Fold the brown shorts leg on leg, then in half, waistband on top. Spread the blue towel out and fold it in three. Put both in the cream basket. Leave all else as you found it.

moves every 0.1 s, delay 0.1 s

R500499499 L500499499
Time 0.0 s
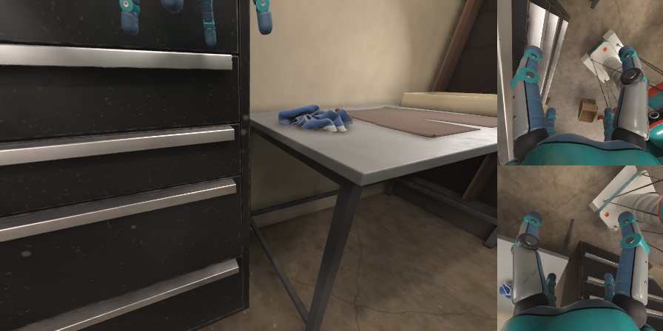C525 R572493282500600500400500501126t500427623i572500623m500572623r428500623e631432241 L483488311500600500600500501126t500573623i573500623m500427623r427500623e414446293 E500525

E491500
E467501
E433501
E401502
E377502
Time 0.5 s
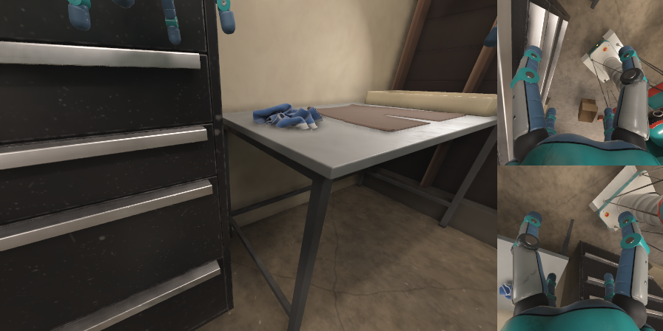C525 R561493294500600499401500483126t500427623i572500623m500572623r428500623e626432263 L469488307500600500598500518126t500573623i573500623m500427623r427500623e403446278 E490525

E368503
E375503
E397502
E431501
hold
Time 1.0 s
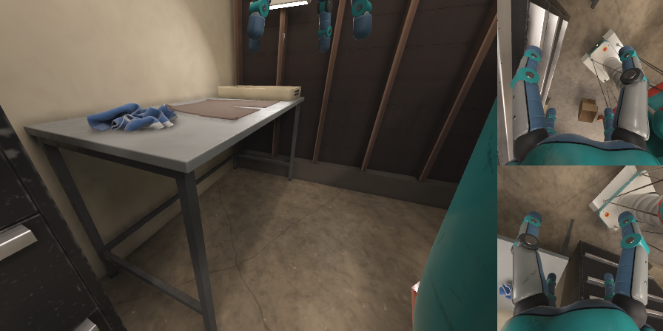C526 R508492319500600500431500427126t500427623i572500623m500572623r428500623e578432334 L426488274500600500568500574126t500573623i573500623m500427623r427500623e392446211 E453526

hold
hold
hold
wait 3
R501496499 L501496499
R501491499e499501504 L501491499e500497501
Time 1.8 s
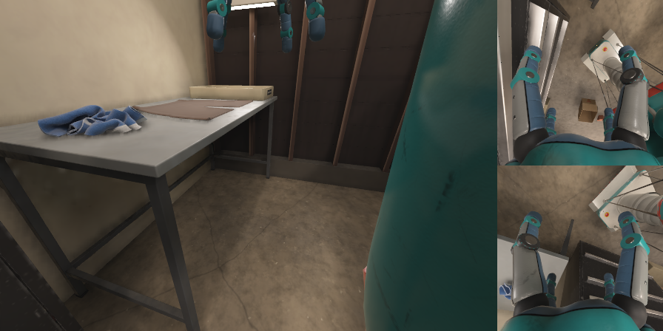C526 R500492319500600500438500422126t500427623i572500623m500572623r428500623e569432340 L423488268500600500561500579126t500573623i573500623m500427623r427500623e394446202 E449526

R501485499e499497507 L501484499e500492501
R500480500e499491506 L501479500e501486501
R501475499e499489504 L501476500e502483501
R501475499e499488503 L500475499e502483500
R501478500e499487503 L500478499e501483500
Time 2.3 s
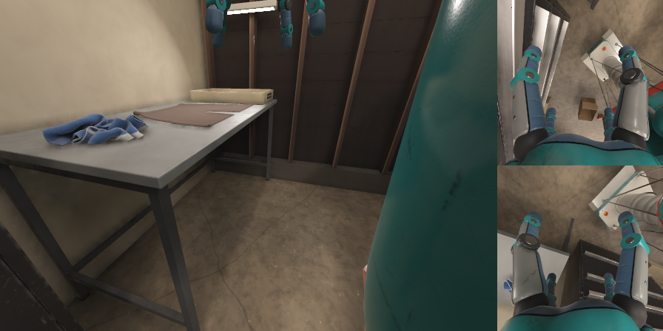C526 R500491319500600500438500422126t500427623i572500623m500572623r428500623e568436342 L423486268500600501561500579126t500573623i573500623m500427623r427500623e394447202 E449526

R500480499e499485503 L501480500e501483500
R500480499e499484502 L501479500e501482500
R500479500e500485502 L501479499e501482500
R500479500e500485502 L500479499e501483500
R501481499e500486502 L500481500e501484500
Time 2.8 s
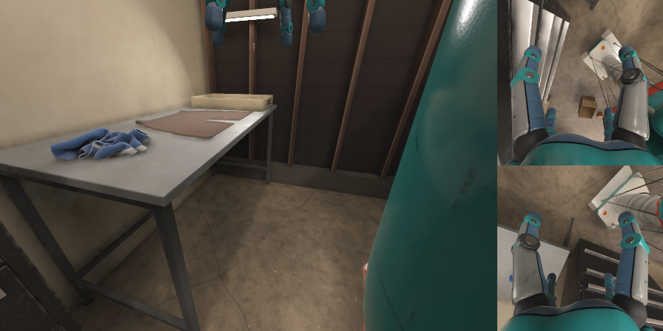C526 R500491320500600500438500422126t500427623i572500623m500572623r428500623e568439344 L422486268500600500561500579126t500573623i573500623m500427623r427500623e395448202 E449526

R501481499e500486502 L501481500e501484500
R500481500e499486502 L501481499e501484500
R500482500e499487503 L501482499e500484500
R500480499e499487503 L500480500e500483500
R501480499e499488503 L500480500e501483500
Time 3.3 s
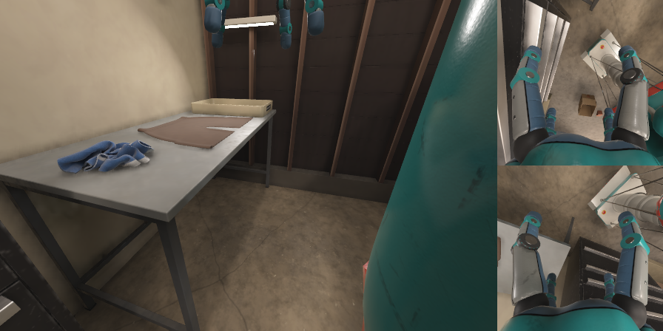C526 R500491320500600500438500422126t500427623i572500623m500572623r428500623e567442345 L422486268500600500561500579126t500573623i573500623m500427623r427500623e395450203 E449526

R501483499e499490504 L501483499e500486500
R500488500e498492505 L501488499e499488500
R500494500e498498504 L500494500e498494500
Re500502502 Le499500501
hold
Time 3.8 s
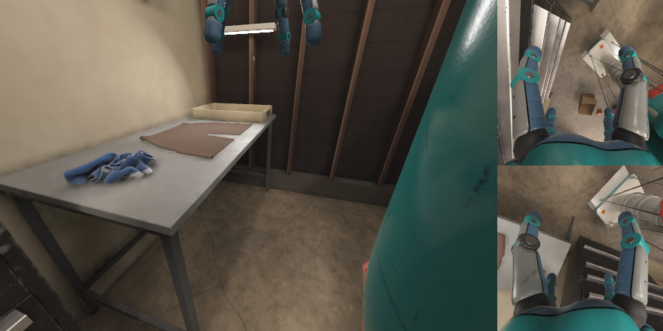C526 R500494320500600500438500422126t500427623i572500623m500572623r428500623e566447347 L422489268500600501561500579126t500573623i573500623m500427623r427500623e395452203 E449526

hold
hold
R492498499500496500500
R482498499500492500500
R474499499500489500500
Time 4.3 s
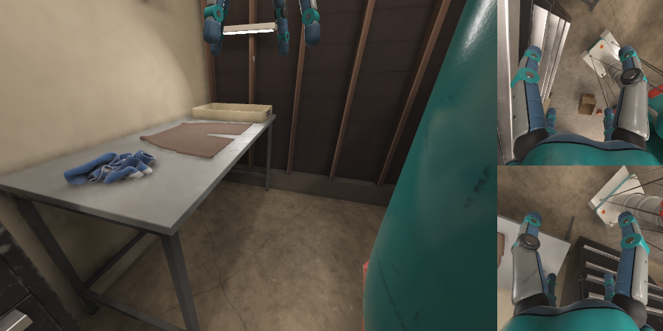C526 R498493320500600500439500420126t500427623i572500623m500572623r428500623e564447348 L422489268500600500561500579126t500573623i573500623m500427623r427500623e395452203 E449526

R470499499500487500500
R468499499500486501500
R466499499500485501500
R465499499500485501500
R465499498500485500500
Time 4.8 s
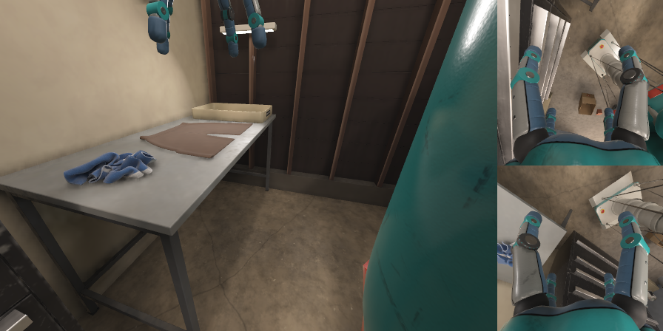C526 R481494320500600500461500408126t500427623i572500623m500572623r428500623e546449350 L422489268500600500561500579126t500573623i573500623m500427623r427500623e395452203 E449526

R467499499500485500500
R470499499501487501500
R475499499501489501500
R480498499500491501500
R489498499500495501500
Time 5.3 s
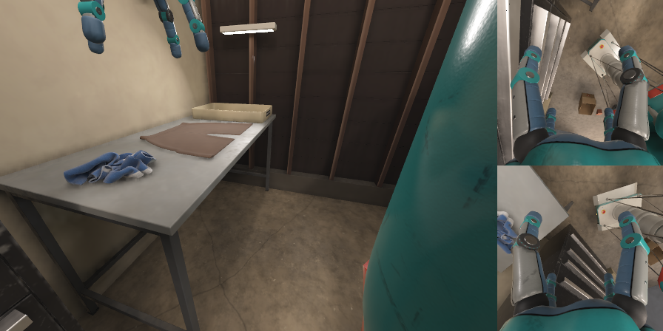C526 R464494319500600500486500401126t500427623i572500623m500572623r428500623e529451349 L422489268500600500561500579126t500573623i573500623m500427623r427500623e395452203 E449526

hold
R501499499500500500500
hold
hold
B500500496
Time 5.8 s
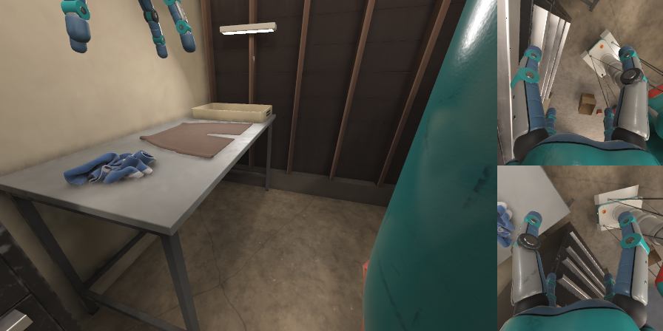C526 R461494319500600500491500400126t500427623i572500623m500572623r428500623e526451348 L422489268500600500561500579126t500573623i573500623m500427623r427500623e395452203 E449526

B500500489
B500500479
B500499470
R502498500 L502498500 B500498463
B500497456
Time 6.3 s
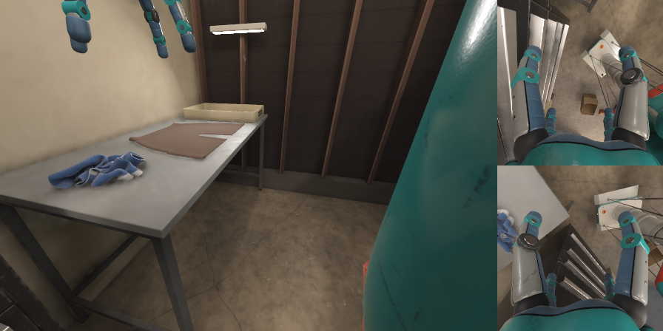C526 R461494319500600500490500400126t500427623i572500623m500572623r428500623e526451348 L422489268500600500561500579126t500573623i573500623m500427623r427500623e395452203 E449526

R501499501 B500496450
B500494444
L501499500 B500492439
B500490435
B501488430
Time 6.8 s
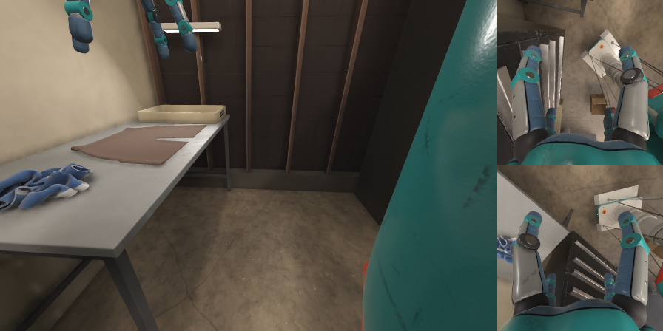C526 R461494319500600500490500400126t500427623i572500623m500572623r428500623e526451348 L422488268500600500561500579126t500573623i573500623m500427623r427500623e395452203 E449526

R501499500 B502485426
L501499501 B502483426
L497499500 B499500504
R498498497 L498498497
hold
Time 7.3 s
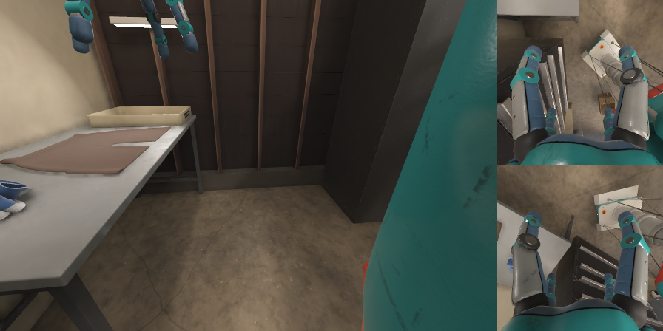C526 R461494319500600499491499400126t500427623i572500623m500572623r428500623e526451347 L422488269500600500561500579126t500573623i573500623m500427623r427500623e396452202 E449526

hold
hold
hold
hold
hold
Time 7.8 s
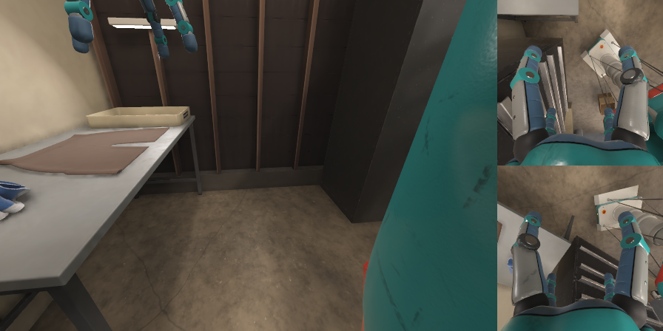C526 R461494319500600499490499400126t500427623i572500623m500572623r428500623e526451348 L422488268500600500561500579126t500573623i573500623m500427623r427500623e395452203 E449526

hold
hold
B500500500
hold
hold
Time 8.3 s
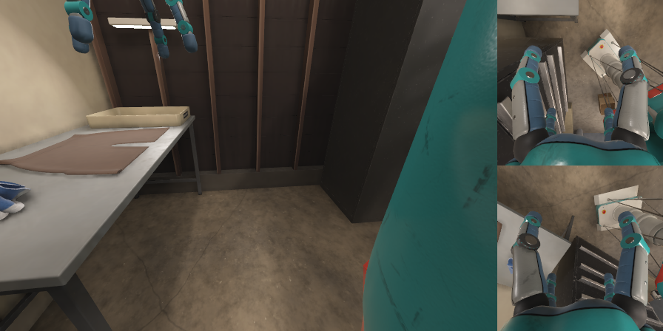C526 R461494319500600499490499400126t500427623i572500623m500572623r428500623e526451348 L422488268500600500561500579126t500573623i573500623m500427623r427500623e395452203 E449526

hold
hold
B499500500
B490500500
B476500500
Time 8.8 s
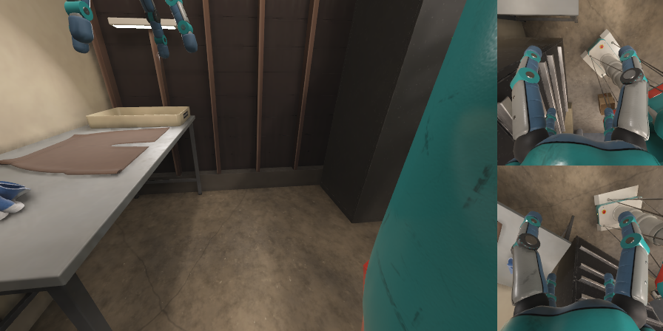C526 R461494319500600499490499400126t500427623i572500623m500572623r428500623e526451348 L422488268500600500561500579126t500573623i573500623m500427623r427500623e395452203 E449526

B464501497
B459501494
B464501495
B478501495
B492501493
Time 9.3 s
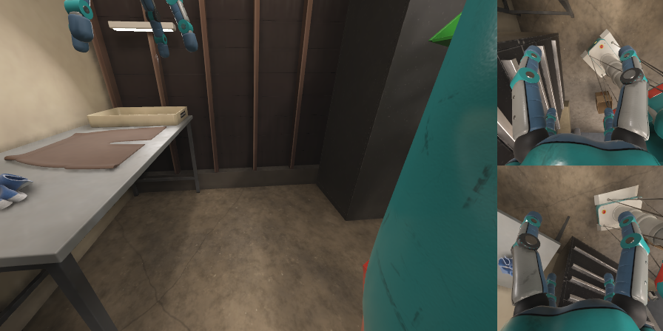C526 R461493319499600500491500400126t500427623i572500623m500572623r428500623e525451349 L422488268499600501561500579126t500573623i573500623m500427623r427500623e394452204 E448526

B498502488
B499502479
B500501469
R504497498 L504497498 B500500460
B500498450
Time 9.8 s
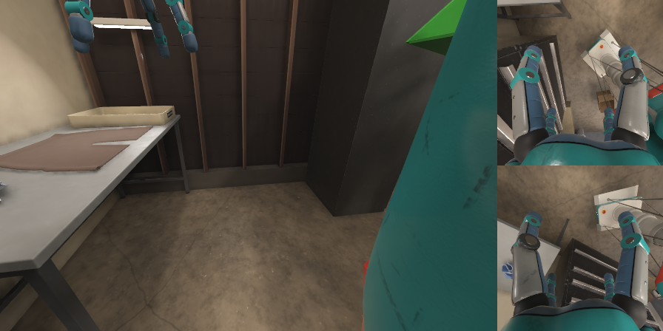C526 R461494319500600500490500400126t500427623i572500623m500572623r428500623e526451348 L422488268500600501561500579126t500573623i573500623m500427623r427500623e395452203 E449526

L499500502 B501497439
R501499500 B501496433
L501498500 B500493432
B500490429
R500499501 B500488426
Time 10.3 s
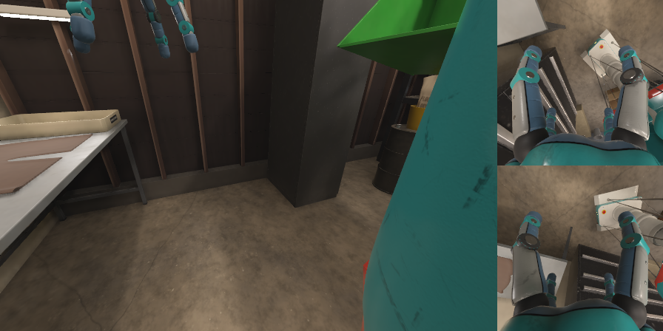C526 R461494320500600500491500400126t500427623i572500623m500572623r428500623e526451349 L422488269500600500561500579126t500573623i573500623m500427623r427500623e395452204 E449526

B499485429
R501499500 L501499500 B499482433
B498479436
B498476443
B498474447
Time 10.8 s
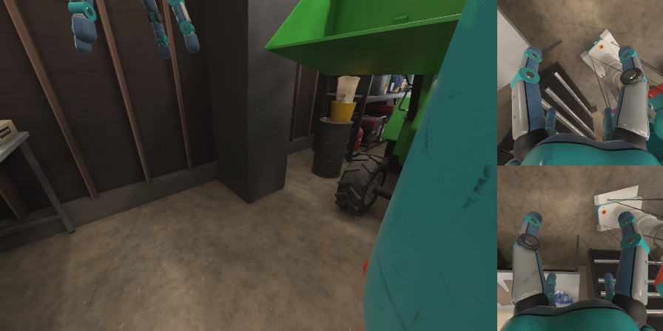C526 R462494320500600500490500400126t500427623i572500623m500572623r428500623e527451349 L423488269500600500561500579126t500573623i573500623m500427623r427500623e395452204 E449526

B497472455
B497469468
L499499498 B496468473
R501498499 B496466486
hold
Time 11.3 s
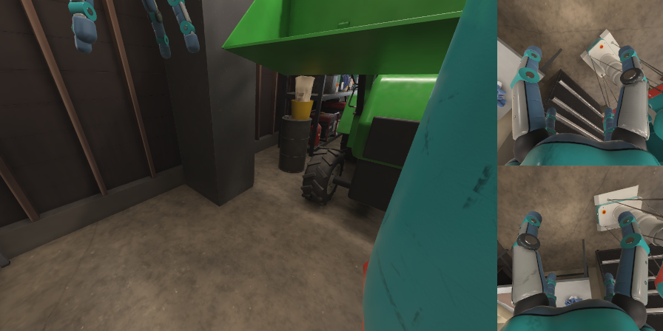C526 R462494320500600499490499400126t500427623i572500623m500572623r428500623e527451348 L422488269500600500561500579126t500573623i573500623m500427623r427500623e396452203 E449526

R500498498
hold
R501499500
hold
hold
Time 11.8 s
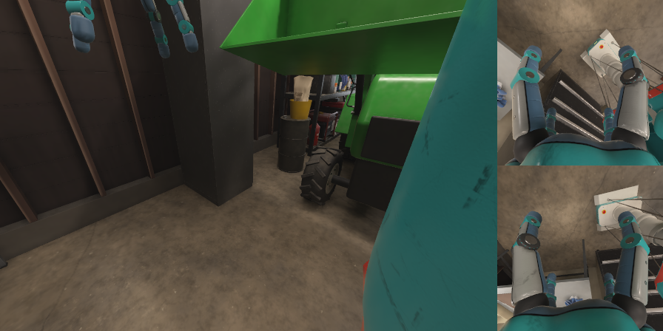C526 R461494320500600500490500400126t500427623i572500623m500572623r428500623e526451348 L422488269500600500561500579126t500573623i573500623m500427623r427500623e395452203 E449526

hold
hold
hold
hold
B500500500
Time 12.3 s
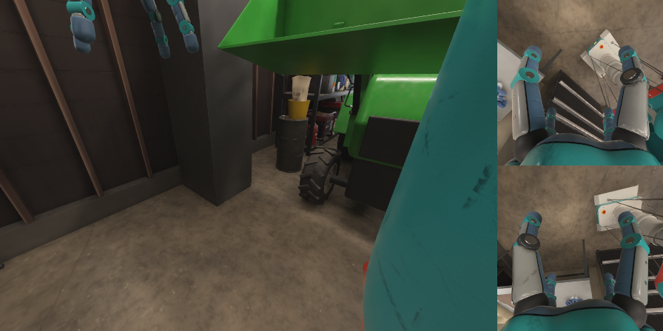C526 R461494320500600500490500400126t500427623i572500623m500572623r428500623e527451348 L422488269500600500561500579126t500573623i573500623m500427623r427500623e395452203 E449526

B503500500
B506500498
B509500501
B514500506
B519500506
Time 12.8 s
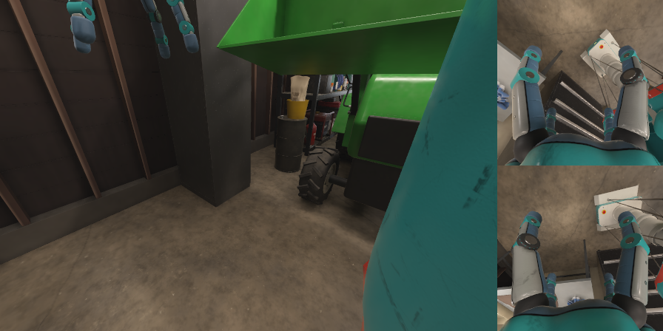C526 R461494320500600499490499400126t500427623i572500623m500572623r428500623e526451348 L422488269500600500561500579126t500573623i573500623m500427623r427500623e395452203 E449526

B523500506
B528500506
B532500506
B536500506
B540500506
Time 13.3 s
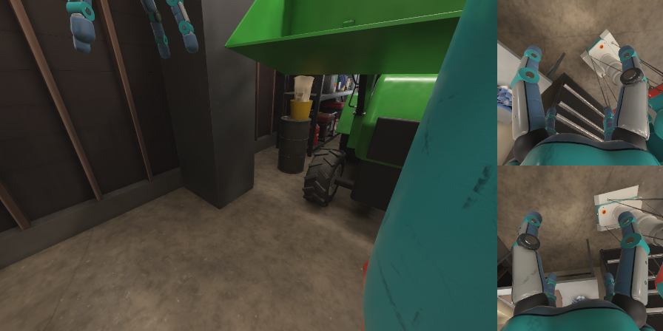C526 R461494320500600500490500400126t500427623i572500623m500572623r428500623e526451348 L422488269500600500561500579126t500573623i573500623m500427623r427500623e395452203 E449526

B544501506
B548501506
B551501506
B554501506
B557502506
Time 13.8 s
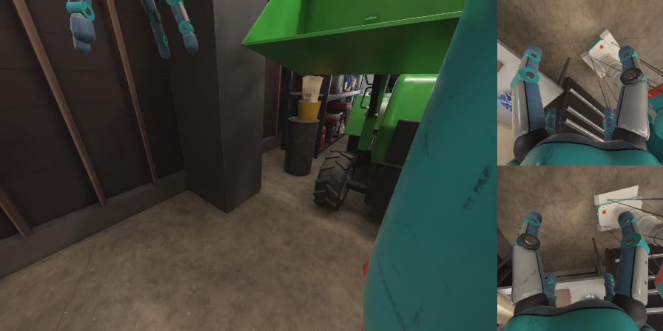C526 R461494320500600500490500400126t500427623i572500623m500572623r428500623e526451348 L422488269500600500561500579126t500573623i573500623m500427623r427500623e395452203 E449526

B560502506
B562502503
B564502502
B567502501
B569502499
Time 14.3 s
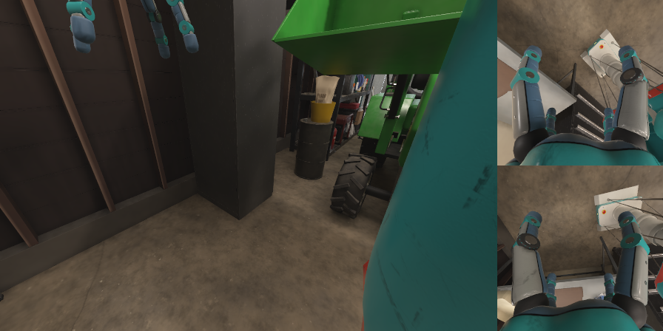C526 R461494320500600500490500400126t500427623i572500623m500572623r428500623e526451348 L422488269500600500561500579126t500573623i573500623m500427623r427500623e395452203 E449526

B570502498
B572502497
B573502496
B573502495
B573501495
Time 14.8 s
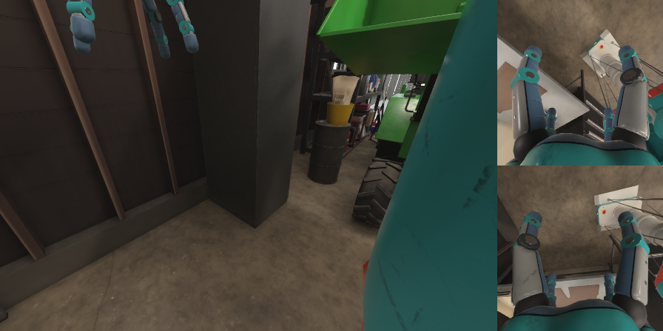C526 R461494320500600500490500400126t500427623i572500623m500572623r428500623e527451348 L422488269500600500561500579126t500573623i573500623m500427623r427500623e395452203 E449526

B574501495
B574501495
B574500494
B573500494
B572500495
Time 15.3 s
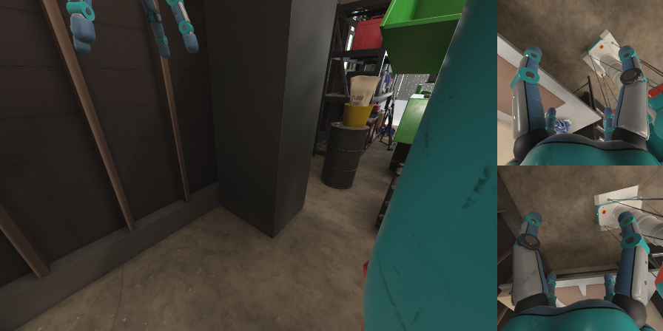C526 R461494320500600499490499400126t500427623i572500623m500572623r428500623e527451348 L422488269500600500561500579126t500573623i573500623m500427623r427500623e396452203 E449526

B571499495
B570499495
B568499496
B567499497
B564499497
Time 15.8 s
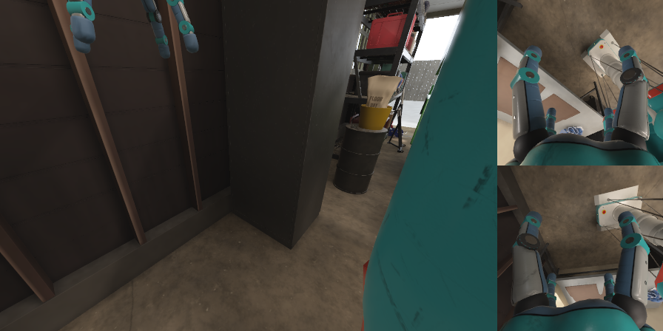C526 R461494320500600499490499400126t500427623i572500623m500572623r428500623e527451348 L422488269500600500561500579126t500573623i573500623m500427623r427500623e396452203 E449526

B562498497
B559498498
B557498502
B554498504
B550499504
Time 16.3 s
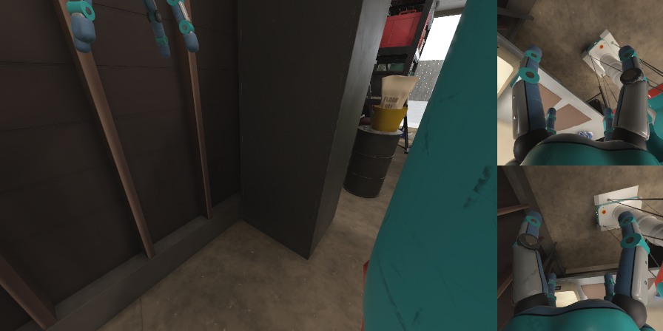C526 R461494320500600500490500400126t500427623i572500623m500572623r428500623e527451348 L422488269500600500561500579126t500573623i573500623m500427623r427500623e395452203 E449526

B547499503
B544499503
B540499503
B536499503
B532499503
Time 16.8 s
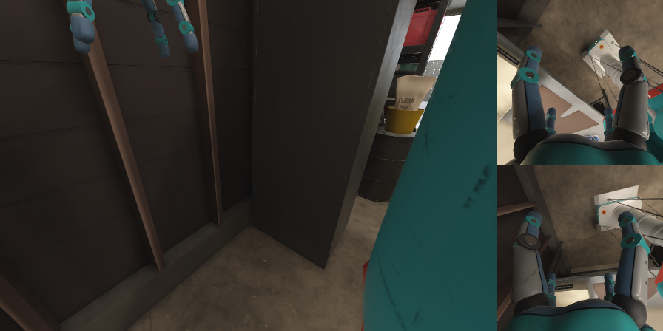C526 R461494320500600499490499400126t500427623i572500623m500572623r428500623e527451348 L422488269500600500561500579126t500573623i573500623m500427623r427500623e396452203 E449526

B528499503
B524499503
B519499503
B515499503
B511499503
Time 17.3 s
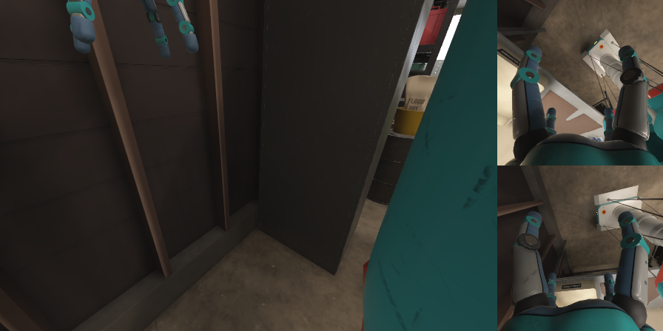C526 R461494320500600499490499400126t500427623i572500623m500572623r428500623e527451348 L422488269500600500561500579126t500573623i573500623m500427623r427500623e396452203 E449526

B506499503
hold
hold
hold
hold
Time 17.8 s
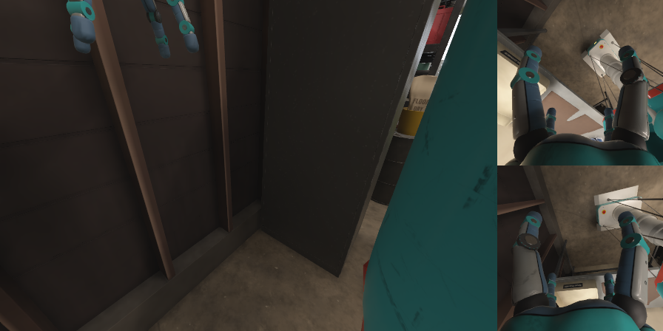C526 R461494320500600500491500400126t500427623i572500623m500572623r428500623e527451348 L422488269500600500561500579126t500573623i573500623m500427623r427500623e396452203 E449526

hold
hold
hold
hold
hold
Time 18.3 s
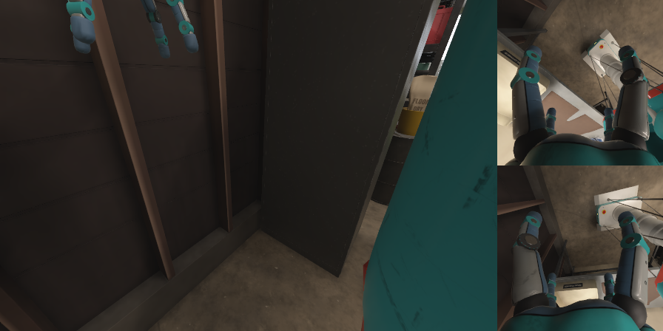C526 R461494320500600499490499400126t500427623i572500623m500572623r428500623e527451348 L422488269500600500561500579126t500573623i573500623m500427623r427500623e395452203 E449526

B500500500
B500500502
B501500507
B502500515
B503500523
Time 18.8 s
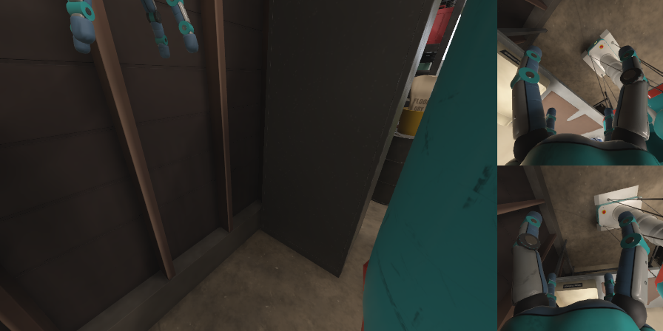C526 R461494320500600499490499400126t500427623i572500623m500572623r428500623e527451348 L422488269500600500561500579126t500573623i573500623m500427623r427500623e395452203 E449526

B504501530
B505502535
R499499500 L499499499 B506504540
B507505545
B508506550
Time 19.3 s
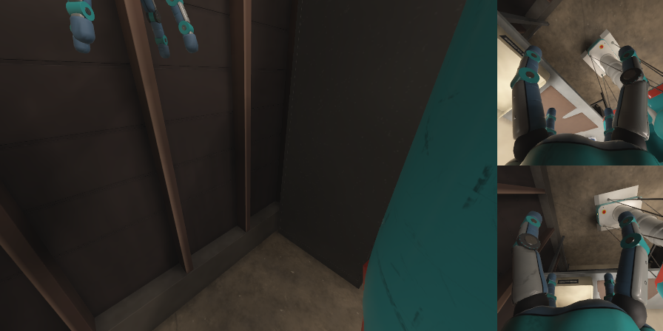C526 R461494320500600500490499400126t500427623i572500623m500572623r428500623e526451348 L422488269500600500561500579126t500573623i573500623m500427623r427500623e395452203 E449526

R500499499 B509508552
R500499499 B509510554
B510513555
B511515558
B512518559
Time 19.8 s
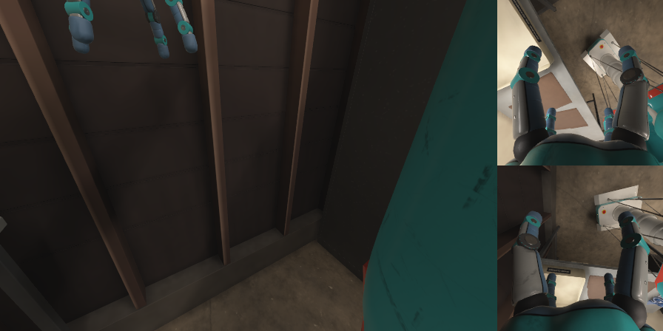C526 R461494320500600499490499400126t500427623i572500623m500572623r428500623e526451348 L422488269500600500561500579126t500573623i573500623m500427623r427500623e395452203 E449526

B513520559
L500499499 B514522559
R499499500 B515525558
B516527559
B516530561
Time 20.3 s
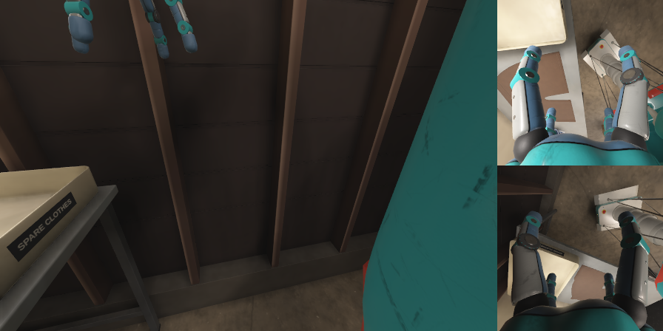C526 R461494320500600499490499400126t500427623i572500623m500572623r428500623e526451348 L422488268500600500561500579126t500573623i573500623m500427623r427500623e395452203 E449526

B515532562
R500499499 B515535560
B514537558
B514540557
B513543555
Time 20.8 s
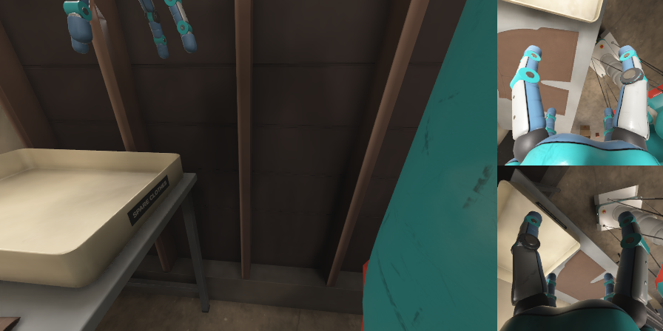C526 R461494319500600499490499400126t500427623i572500623m500572623r428500623e526451348 L422488268500600500561500579126t500573623i573500623m500427623r427500623e395452203 E449526

B513545553
B512548549
B511550545
B509553541
B508555537
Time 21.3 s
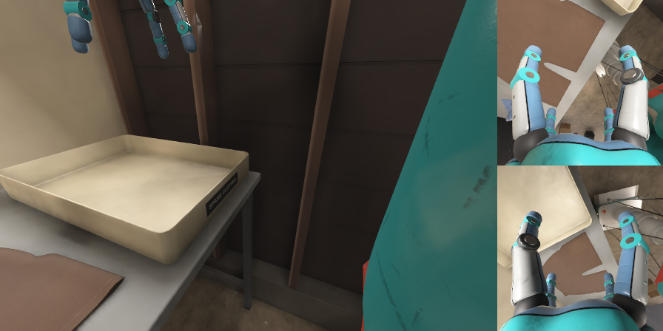C526 R461494319500600499490499400126t500427623i572500623m500572623r428500623e526451348 L422488268500600500561500579126t500573623i573500623m500427623r427500623e395452203 E449526

B507557532
B506559526
B505561520
B504563515
B502564509
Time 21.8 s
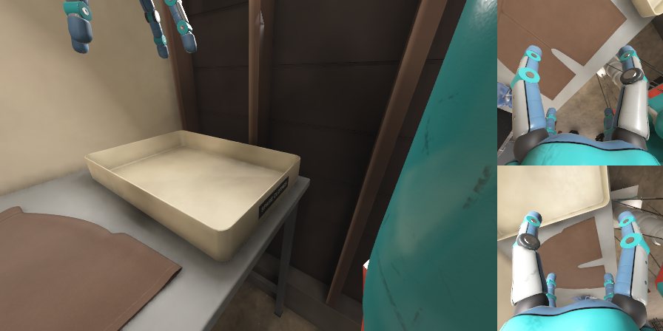C526 R461494319500600499490499400126t500427623i572500623m500572623r428500623e526451348 L422488268500600500561500579126t500573623i573500623m500427623r427500623e395452203 E449526

B500566502
B499567496
R503498498 B498568489
hold
hold
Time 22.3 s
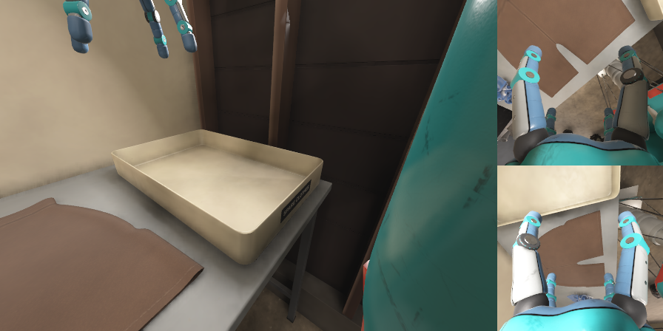C526 R461494319500600500491500400126t500427623i572500623m500572623r428500623e527451348 L422488268500600501561499579126t500573623i573500623m500427623r427500623e396452203 E449526

hold
hold
R497499499
hold
R503499502
